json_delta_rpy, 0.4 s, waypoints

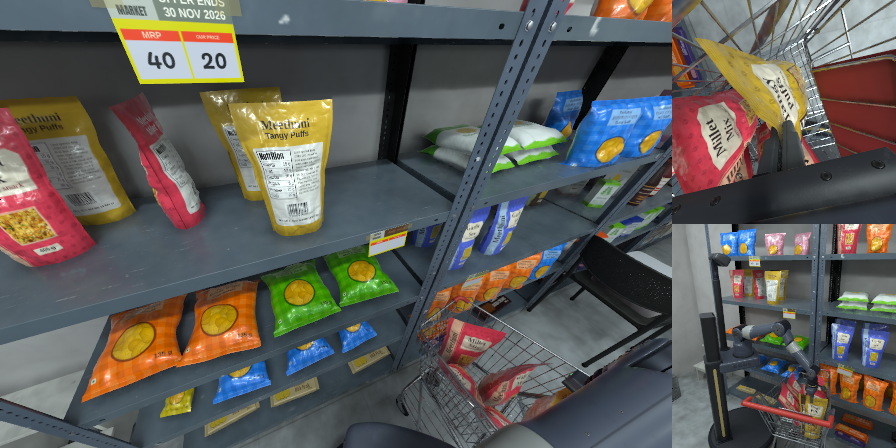R 389 -481 755, 0 0 -100, -77 -64 0, 2. Base. Head 13 38. Camera 25 171 1616, 77 18 -61, 23 -97 0

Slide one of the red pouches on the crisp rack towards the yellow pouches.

{"arm": {"position": {"x": 0.0, "y": 0.0, "z": -10.0}, "rotation": {"roll": -0.1, "pitch": 0.0, "yaw": 0.0}, "grip": 0.00}, "base": {"forward": -0.1, "left": 0.0, "turn_left": 0.0}, "head": {"pan": -0.1, "tilt": 0.0}}
